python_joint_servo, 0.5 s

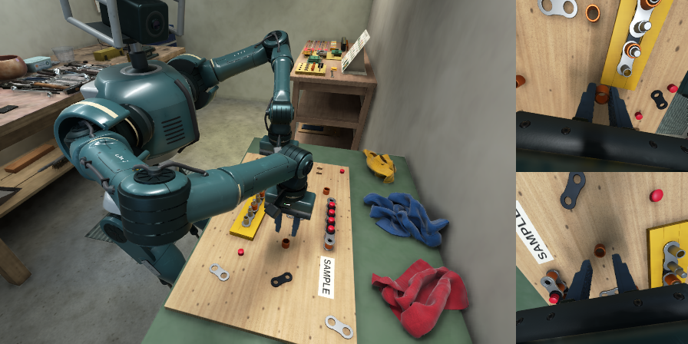R joints 102 37 -109 102 -82 77 -22, 457 -148 930, -1 0 -100, -99 10 1, 31. L joints 113 24 -117 111 -76 67 -16, 392 68 939, 0 0 -100, -99 10 0, 20. Torso joints 383. Base. Camera 492 -609 1444, -19 78 -59, 97 24 1
right.servo_j([1.780, 0.638, -1.904, 1.772, -1.437, 1.341, -0.378])
right.gripper.move(0.031)
left.servo_j([1.968, 0.413, -2.051, 1.943, -1.329, 1.163, -0.281])
left.gripper.move(0.020)
torso.move(0.383)
base.move(0.000, 0.000, 0.000)

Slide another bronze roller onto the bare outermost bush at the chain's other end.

right.servo_j([1.728, 0.631, -1.927, 1.756, -1.488, 1.294, -0.377])
left.servo_j([1.971, 0.331, -2.048, 2.019, -1.350, 1.115, -0.127])
left.gripper.move(0.000)
